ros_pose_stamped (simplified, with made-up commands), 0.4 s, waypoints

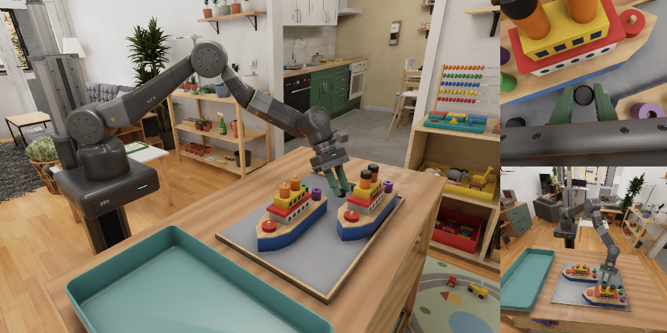R 731 407 850, 52 -13 -84, -25 -97 -1, 26. Base. Camera 1042 -306 1271, -63 66 -41, 74 67 -6
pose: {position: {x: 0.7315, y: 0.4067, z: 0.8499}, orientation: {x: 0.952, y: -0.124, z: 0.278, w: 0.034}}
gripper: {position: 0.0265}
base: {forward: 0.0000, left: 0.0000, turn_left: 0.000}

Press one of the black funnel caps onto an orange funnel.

pose: {position: {x: 0.6875, y: 0.3120, z: 0.9475}, orientation: {x: 0.960, y: 0.013, z: 0.281, w: -0.007}}
gripper: {position: 0.0000}
base: {forward: -0.0001, left: 0.0001, turn_left: 0.000}
